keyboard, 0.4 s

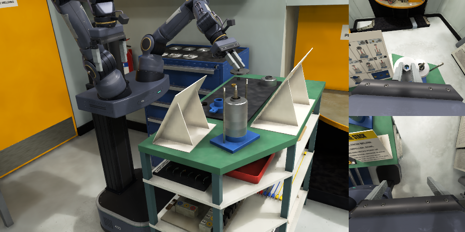R -228 236 983, 0 100 0, -54 0 -84, 110. L 226 318 1115, 47 68 -55, -76 0 -65, 20. Base. Camera 1453, -3 42 91, 100 7 0

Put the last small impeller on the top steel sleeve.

R> s1 L> a22 f8 s58 x20
